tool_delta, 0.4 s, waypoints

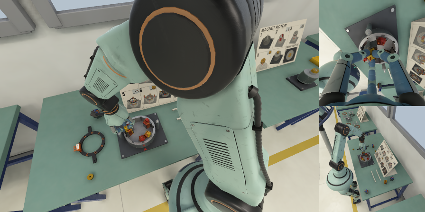R -157 553 261, 12 99 -1, 53 -5 85, 9, tips 0 -14 147, 7 4 146, -13 8 146. Base. Camera 698, 0 83 56, 100 0 0

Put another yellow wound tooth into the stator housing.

R500499502500503497491t499514493i492495495m515487489 B500500500
